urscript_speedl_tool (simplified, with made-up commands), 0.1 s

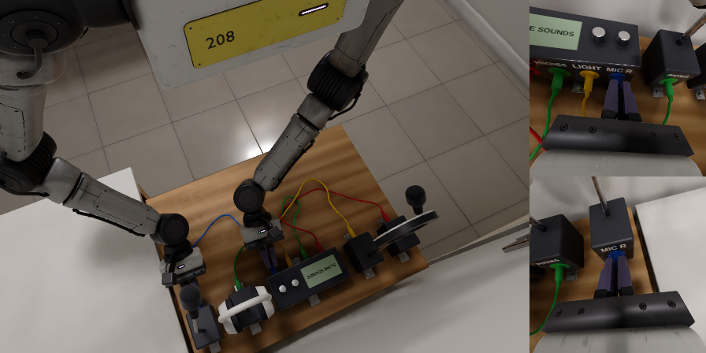R -166 860 73, 31 52 -80, -93 0 -36, 6. L 15 861 155, 28 52 -80, -94 0 -33, 5. Base. Camera 910, 0 91 41, 100 0 0

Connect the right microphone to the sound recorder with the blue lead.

right: speedl(in_tool([0.000, 0.000, 0.000, 0.00, 0.00, 0.00]), a=5)
right: rq_move(205)
left: speedl(in_tool([0.001, 0.001, 0.000, 0.05, -0.05, -0.03]), a=5)
left: rq_move(203)
set_base([0.000, 0.000, 0.00])
